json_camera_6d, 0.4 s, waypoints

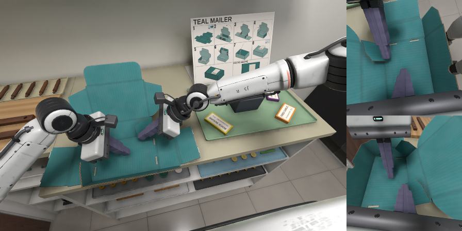R -112 74 554, -69 48 54, -2 -77 64, 0. L -166 125 531, 29 49 82, 21 81 -55, 0. Base. Head -12 50. Camera 1344, 0 -64 -76
{"right": {"position": [-0.112, 0.074, 0.554], "rotation": [-0.720, -0.432, -0.543, -0.025, -0.766, 0.643], "gripper": 0.000}, "left": {"position": [-0.166, 0.125, 0.531], "rotation": [0.934, -0.332, -0.132, 0.209, 0.808, -0.551], "gripper": 0.000}, "base": [0.000, 0.000, 0.000], "head": [-0.207, 0.873]}

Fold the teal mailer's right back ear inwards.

{"right": {"position": [-0.067, 0.122, 0.508], "rotation": [-0.750, -0.312, -0.583, -0.181, -0.751, 0.634], "gripper": 0.000}, "left": {"position": [-0.167, 0.136, 0.542], "rotation": [0.934, -0.333, -0.128, 0.209, 0.800, -0.563], "gripper": 0.000}, "base": [0.000, 0.000, 0.000], "head": [-0.205, 0.872]}
